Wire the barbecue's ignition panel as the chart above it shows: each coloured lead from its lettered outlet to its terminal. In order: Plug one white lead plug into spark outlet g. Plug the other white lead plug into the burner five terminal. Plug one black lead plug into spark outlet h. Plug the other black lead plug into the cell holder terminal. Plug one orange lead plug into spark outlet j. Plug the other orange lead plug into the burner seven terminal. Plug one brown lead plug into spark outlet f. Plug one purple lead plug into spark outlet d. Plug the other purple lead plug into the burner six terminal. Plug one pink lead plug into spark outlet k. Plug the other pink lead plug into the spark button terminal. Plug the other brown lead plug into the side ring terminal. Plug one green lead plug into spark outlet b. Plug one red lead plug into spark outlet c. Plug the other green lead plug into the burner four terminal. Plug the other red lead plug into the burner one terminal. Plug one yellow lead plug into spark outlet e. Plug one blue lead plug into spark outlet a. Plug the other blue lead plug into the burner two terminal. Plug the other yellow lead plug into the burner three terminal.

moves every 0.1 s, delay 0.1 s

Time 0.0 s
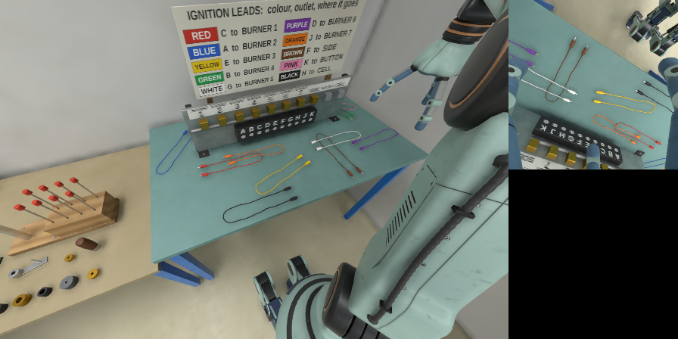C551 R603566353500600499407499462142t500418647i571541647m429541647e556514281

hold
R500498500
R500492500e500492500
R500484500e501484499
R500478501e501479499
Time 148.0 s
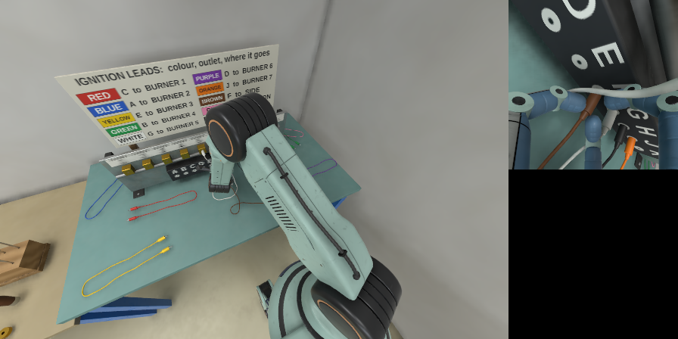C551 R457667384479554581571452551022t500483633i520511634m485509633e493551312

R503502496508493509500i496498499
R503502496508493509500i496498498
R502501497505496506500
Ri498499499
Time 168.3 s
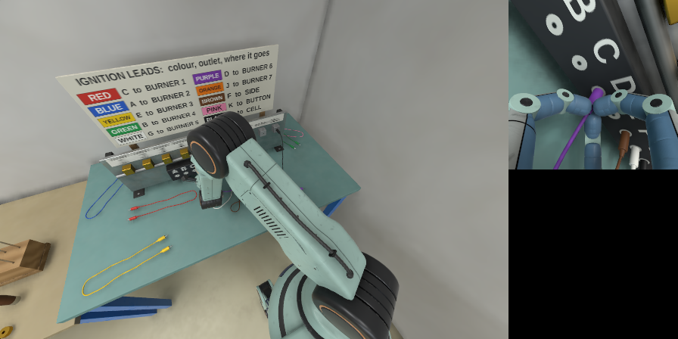C551 R437667377466543584572454553005t500489632i508504632m490505632e483558309

R500500500t500494501i507504500m496503500
R500500499
R501498497t500492501i508505501m492505501
R503495494i505503501m495503501
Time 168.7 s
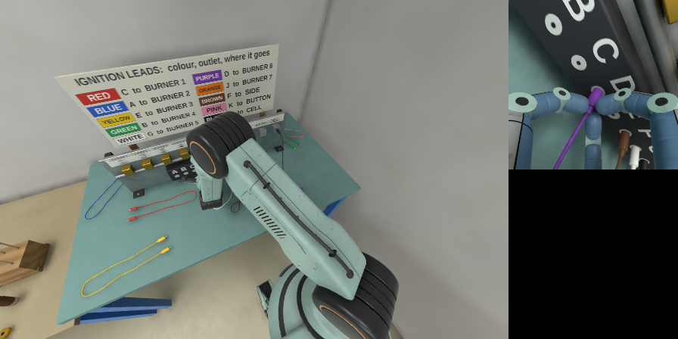C551 R438667376466542584572455553015t500484633i513507632m487508632e484558308

R505490489t500496500i504502501m496502501
R509486483500501500500m498501500
R524483477498504498500i502501500
R540484474494508496500
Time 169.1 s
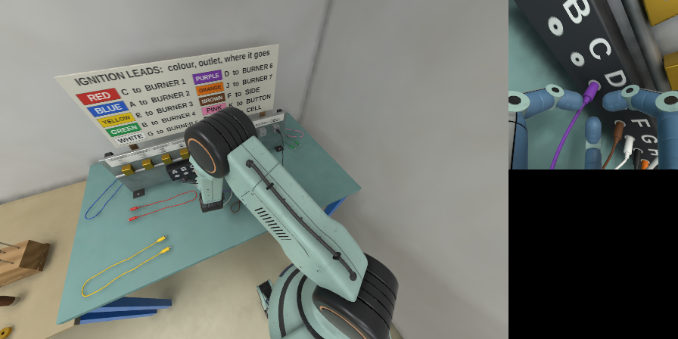C551 R441662370467543584572455552025t500479633i518510633m482510633e486550304

R552488478492515495500
R557494484491520496500
R559497489491524497500
R558499492491526498500
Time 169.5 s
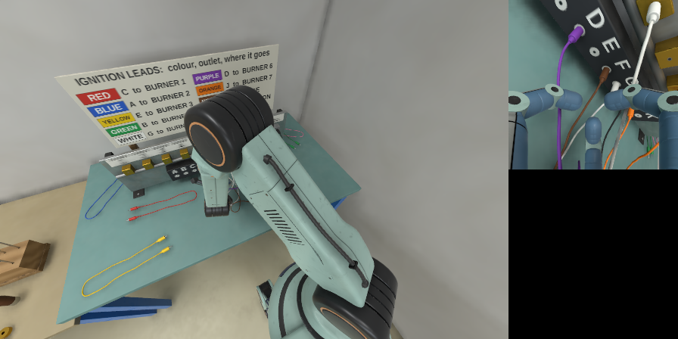C551 R464658361489554583580456540025t500479633i518510633m483510632e493539299

R555500494491527499500
R553501495492527501500
R550502497493527502500
R548503498493528503500
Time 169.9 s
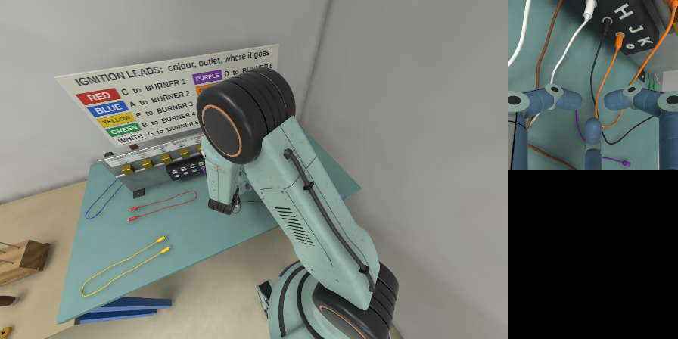C551 R489658358519564575591459511026t500479633i519510633m482510633e499534299

R545503499493527504500
R544504499494527504500
R542504500495527505500
R540504500496527506500
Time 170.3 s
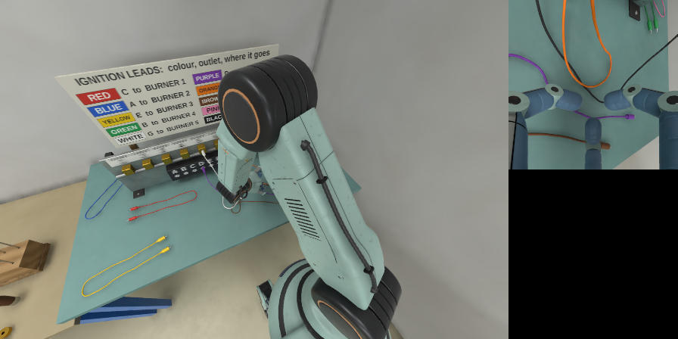C551 R509660357542572556591464478026t500479633i519510633m482510633e506532303

R539505501496526506500
R539506501496526507500
R538507501497526507500
R537508500498526507500
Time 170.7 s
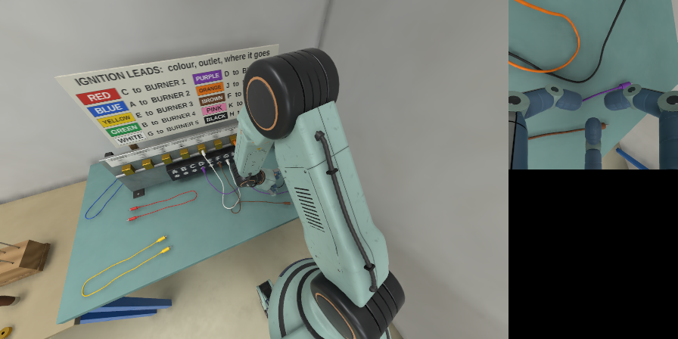C551 R526662356551579533579471446026t500479633i519510633m482510633e514532308

R536510501498526507500
R534513501498525507500
R527517501498518504500
R519519500497510500500
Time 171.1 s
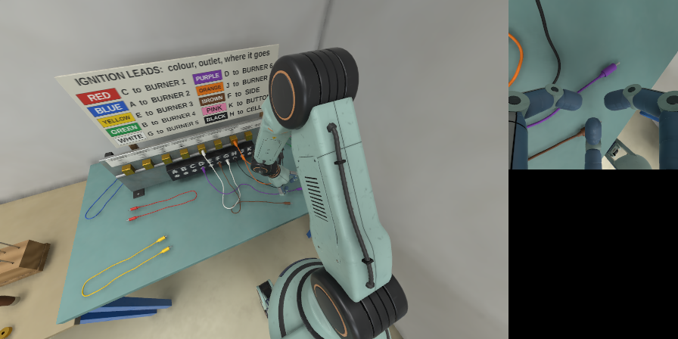C551 R541668356551585511556476421026t500479633i519510633m482510633e522536316

R509513500
hold
hold
hold
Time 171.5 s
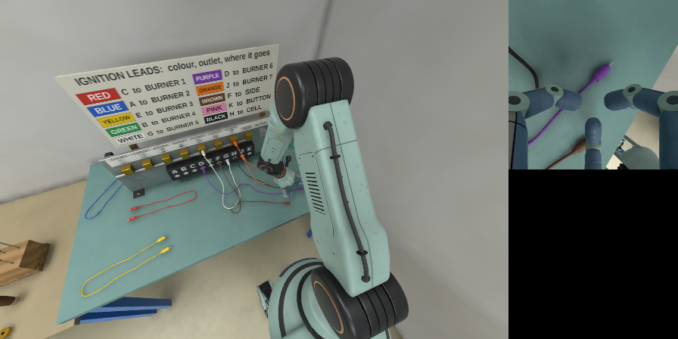C551 R545672356553585506552474418026t500479633i519510633m482510633e523538319

R514505504500496500500
R527511508500492500500
R527514507500491500500
R519513505500492500500
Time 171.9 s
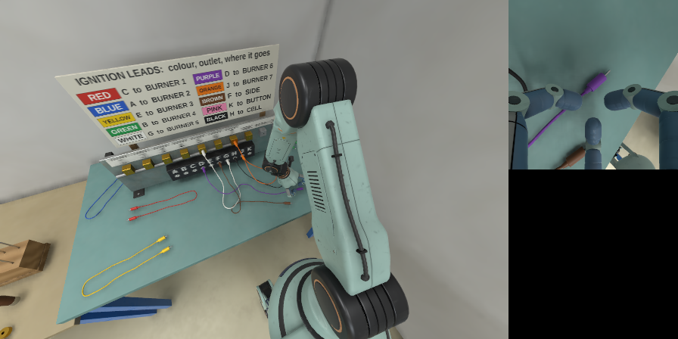C551 R552675358552585510558474423026t500479633i519510633m482510633e527540322

R510512503500495500500
R505511501
R502509501
R500507500t500501500i499500500m501500500
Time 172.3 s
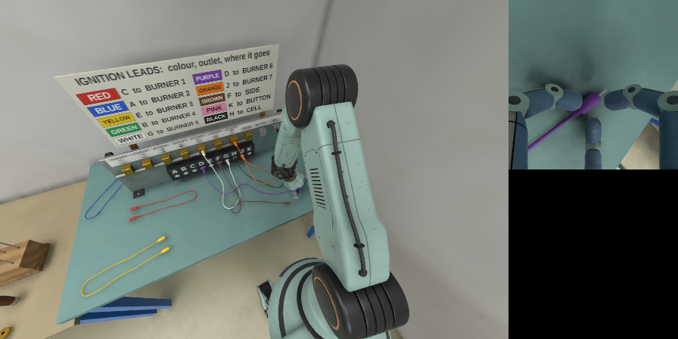C551 R556680359551585513562474426026t500479633i519510633m482510633e529544325

R500504500t500503498i496498498m503498498
R500502500t500505500i496498500m504498500
R500502500i496498500m504497500
R500502500t500503501i497498501
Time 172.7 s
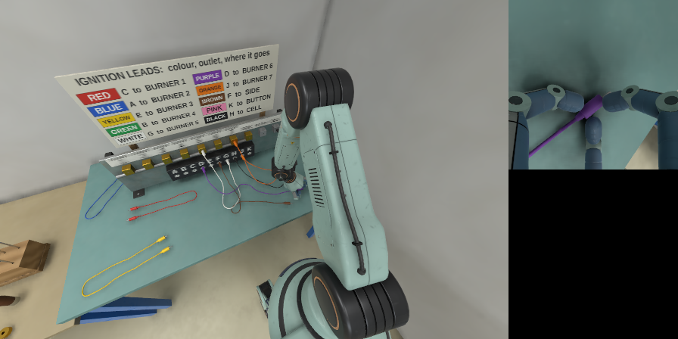C551 R556682359551585513562474426019t500482632i515509632m485509632e529545326

Rt500504500i496498500m503497500
Rt500504500i500499500m503497500
R500500500t500499500m504497500
R500497500t500501498i497498498m502499498
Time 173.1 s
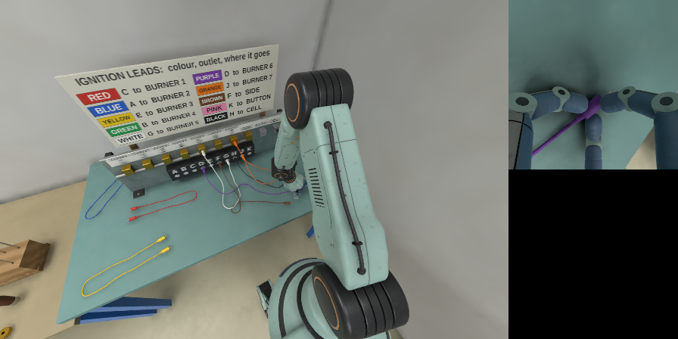C551 R556682359551585513562474426014t500486633i514508633m488507633e528545326

R501492500t500503497i495497497m504498497
R501488500t500505497i494497497
R500486500t500504499i497498499m502497498
R500484500m503496498
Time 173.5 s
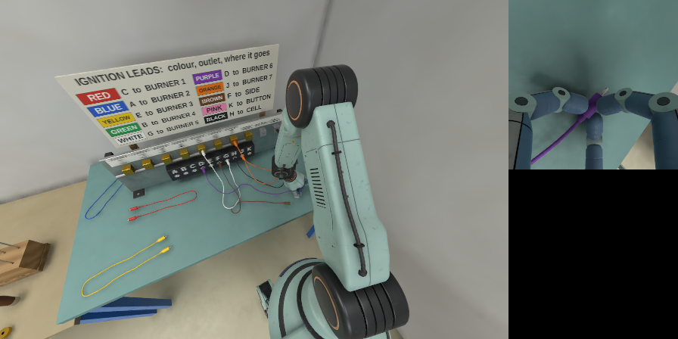C551 R556678359551585513562474426010t500486632i510506630m489508632e529541323

R500483500t500504498i499499499m504495496
R500484499t500505497i498499499m505494495
R500490499
hold
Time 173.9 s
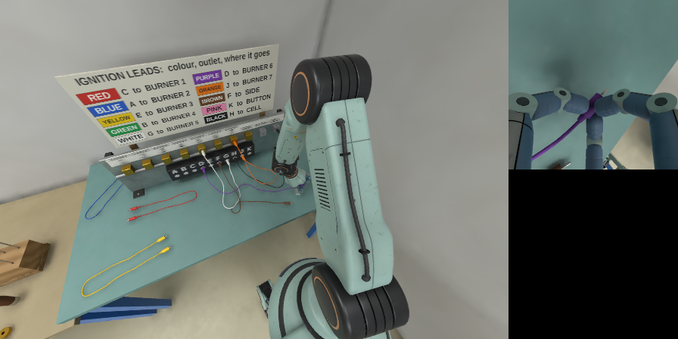C551 R556671359551585513562474426009t500486632i509505630m489508632e530536319

Ri499500500m505493495
hold
R500498500
R498488499502498500500
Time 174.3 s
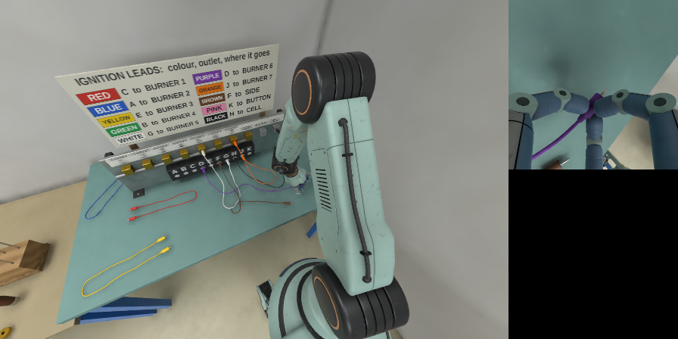C551 R556671359551585513562474426008t500486632i509505629m489508632e530536319

R493475498503496500500
R483463494502488500500
R473457491501479500500i500500501m505492494
R467459490501475499500
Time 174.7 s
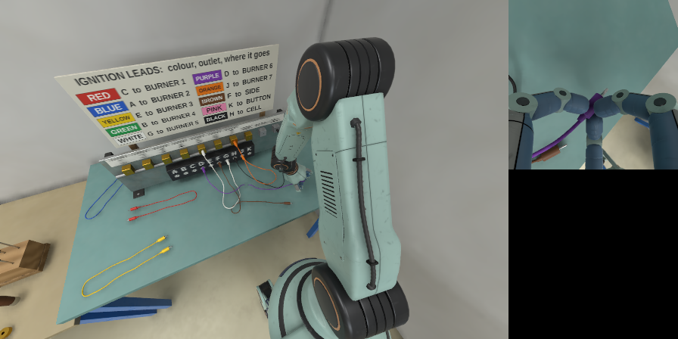C551 R551659357548585522572476434009t500486632i509505629m489508632e530524305

R464465490500474498500t500506496i499500500m506491493
R462472491499474497500t500507495i498499499m507490491
R461476493499474497500m508490491
R461480494499474497500
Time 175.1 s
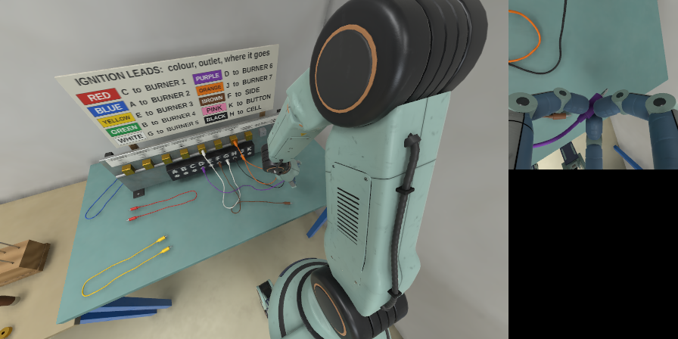C551 R535644354539583540591473467008t500486632i508505629m489507632e529516288

R461482495500473496500i498499500
R460484496500473496500
R459486498500474496500
R457488500501474495500i499500500m508490491
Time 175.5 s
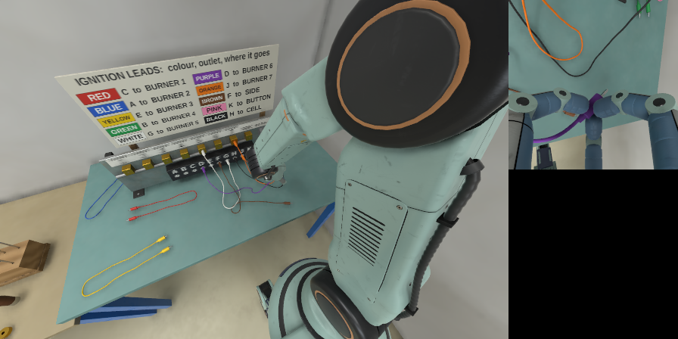C551 R517636353525581552595468505008t500486632i508504629m488507632e529512280

R455490502501474494500
R454492505501475493500
R452495508501475492500i500500501
R449499513502475492500
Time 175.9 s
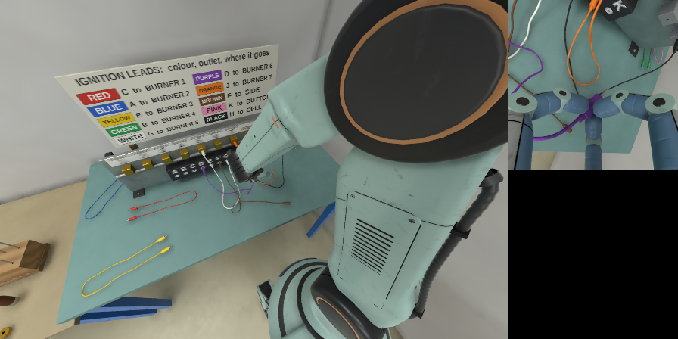C551 R497632354512579561582458539008t500486632i508505629m488507632e525513280

R448502519503476492500
R450507527503479492500
R454512534503484493500
R461517541503491497500
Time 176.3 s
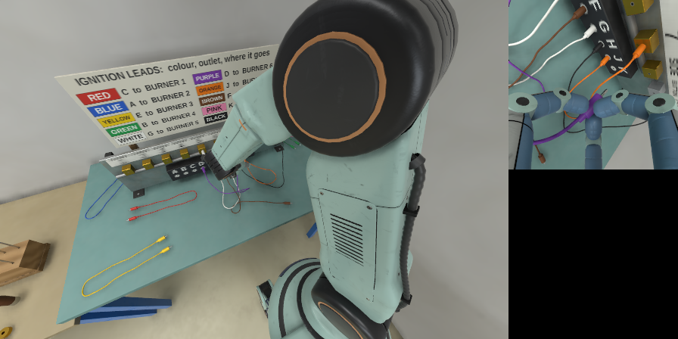C551 R475634364501576565559447561008t500486632i508505630m488507632e514520288

R469519546503498501500i501500502
R482516540503502502500
R491512531503503502500
R497506517
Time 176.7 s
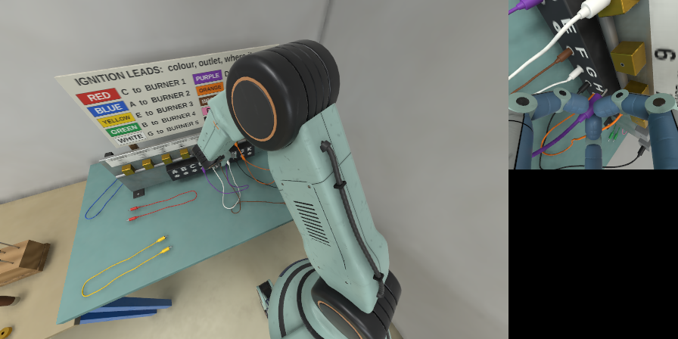C551 R464642381500574568557444561009t500486632i509505630m488507632e505530299

R500502506
Rt500506495i502501502m507491492
Rt500505496m506493494
hold
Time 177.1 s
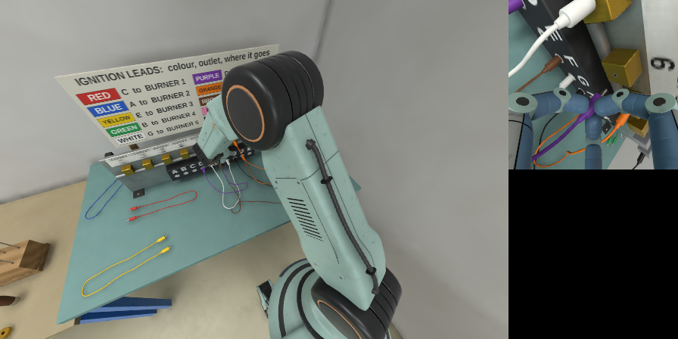C551 R463643384500573569558444559009t500486632i510505631m488507632e504531300

Rt500506496i501501501m507492493
hold
hold
hold
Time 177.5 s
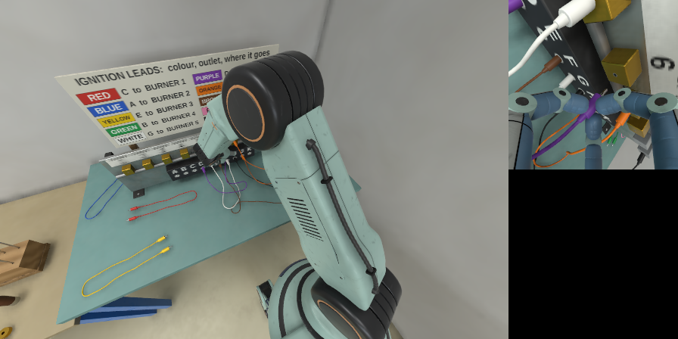C551 R463643384500573569558444559010t500486632i511506632m488507632e505531300

hold
hold
hold
hold
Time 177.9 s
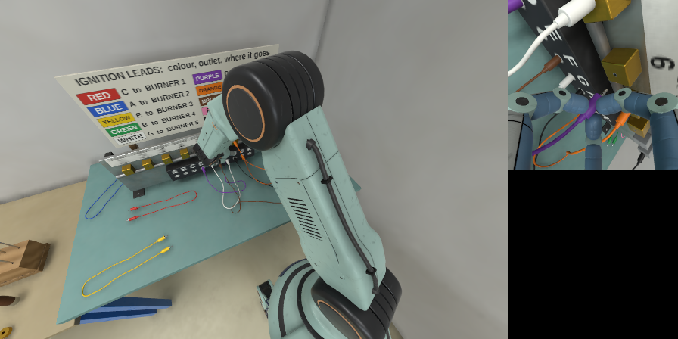C551 R463643384500573569558444559010t500486632i511506632m489507632e505531300

hold
hold
hold
R496500505499498502500
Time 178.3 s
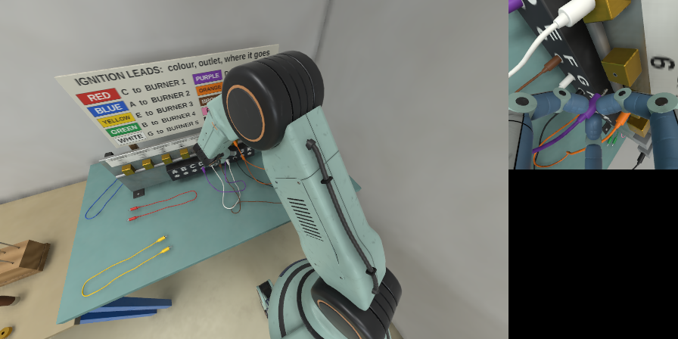C551 R463643384500573569558444559010t500486632i511506632m489507632e505531300

R492500509499496504500
R494500508499497503500
R497500505
R498500504i499500499
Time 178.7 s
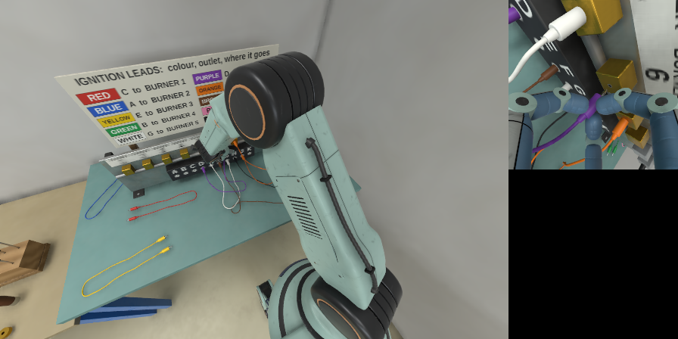C551 R460643387494574568558447562010t500486632i511506632m489507632e505532302

R498500504
R498499505
R498499504
R499500502t500504498i497498498m505495495
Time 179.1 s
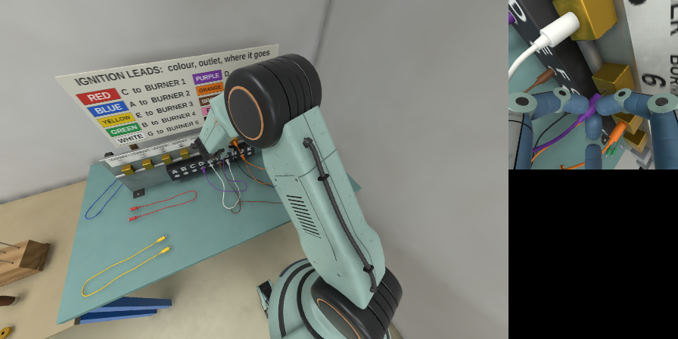C551 R460643389494574567558447562010t500486632i510506631m488507632e505533303

Ri496498497m506494494
Rt500505497i497498498m506493494
Rt500506496m508492493
R500500502501500501500t500507496i497498499m509492492
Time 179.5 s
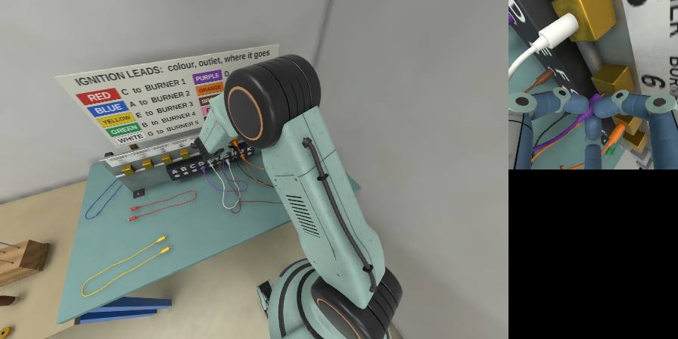C551 R460643389494574567558447562009t500486632i508505629m488507632e505533303

R499500504502499501500
R498500506504499501500
R498500506503499501500i498499499m509492492
R498500504
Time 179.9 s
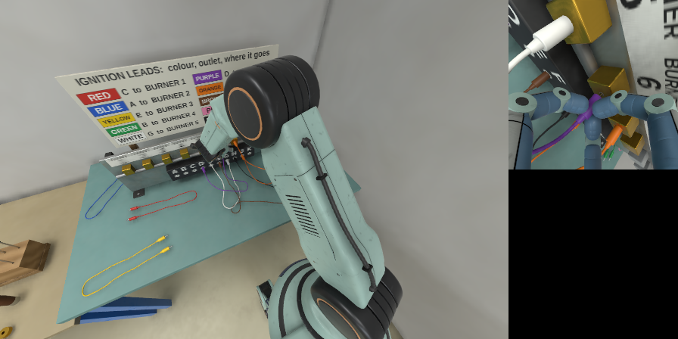C551 R459643390492571570558446561008t500486632i507504629m488506632e504534304

Ri499500500
R499500504t500505497m507494494
Rt500502499i500500501m503498498
Rt500499500i501501500m499501500
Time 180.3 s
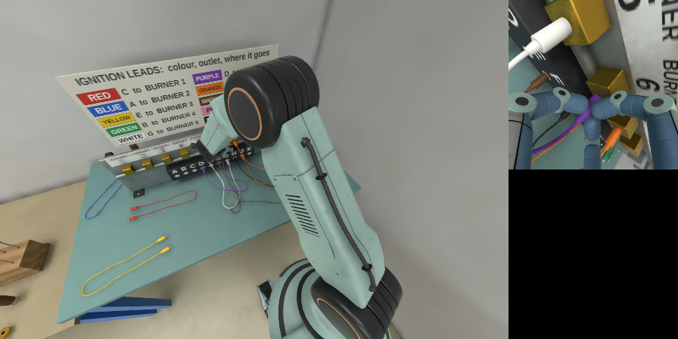C551 R459642391492571570558446561008t500485633i506504629m487506632e504534304

R499500502t500497500i503502500m498502500
R500501501t500497500i503502500
Rm498501500
hold
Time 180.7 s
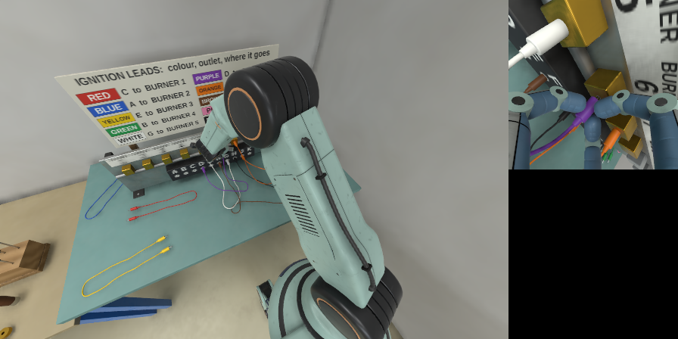C551 R459643391492571570558446561014t500482633i509506629m485508632e504534304

R500500499i504502502
R501500498501500500500
R503501496506499503500i504502503m500501500
R504501494512497506500i503502502
R503501493515495507500
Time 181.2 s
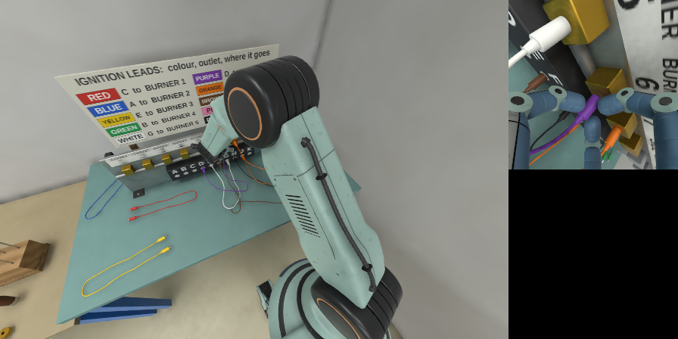C551 R460643390489566574559444558018t500482633i513508631m485508632e505533303

R502501493515495507500
R502501494514495507500t500501500
R502501494513495507500
R501500496509496505500
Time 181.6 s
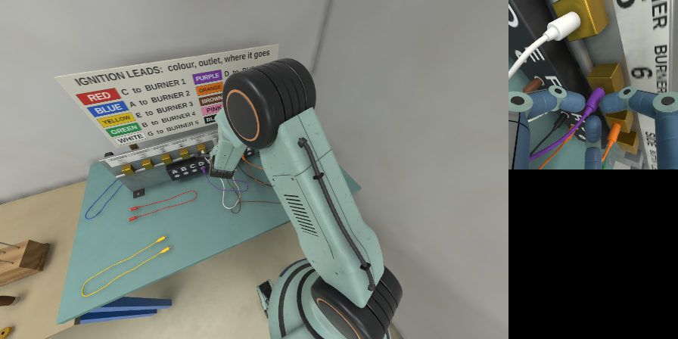C551 R460642387477547585561439550019t500482633i515509632m485509632e503536305

hold
hold
hold
Rt500505500i496498500m504498500
hold
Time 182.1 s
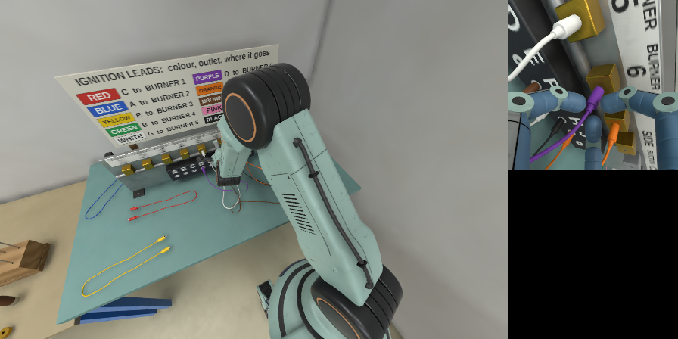C551 R460642387474542587562438548018t500483633i515509632m485509632e503537306

Rt500505500i496498500m504498500
R500500501t500504500i496497500m504498500
R500500502t500504500i496497500m504498500
R499500502t500505500i496497500m504497500
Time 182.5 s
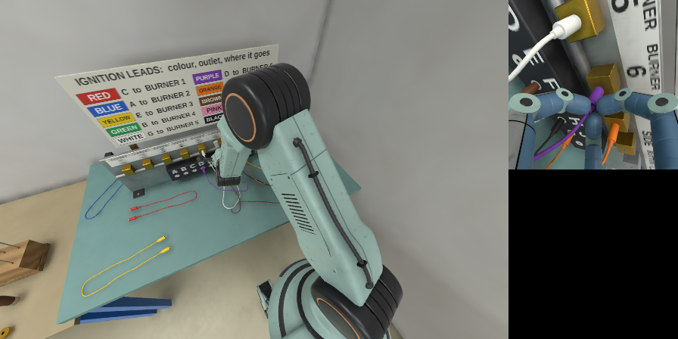C551 R460642387474542587562438548006t500489633i510506632m490506632e503537306

R499499503t500499500i496498500m499500500
R498499505t500500499i499500500m501499500
R497500507t500504497i495497496m506496496
R497500507
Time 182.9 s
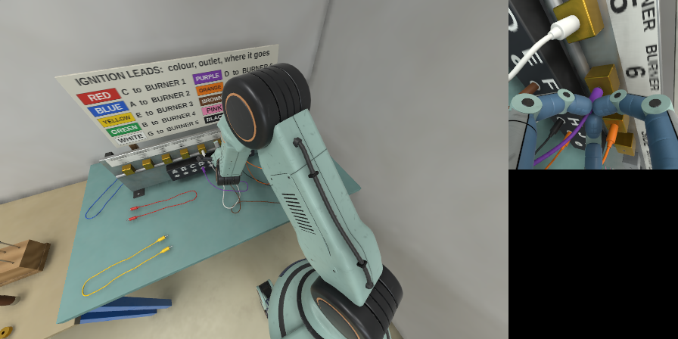C551 R460642388474542587561438548004t500489632i507504633m489506633e503537307

R497499508
R497499509i496498497
R496500510
R496500510
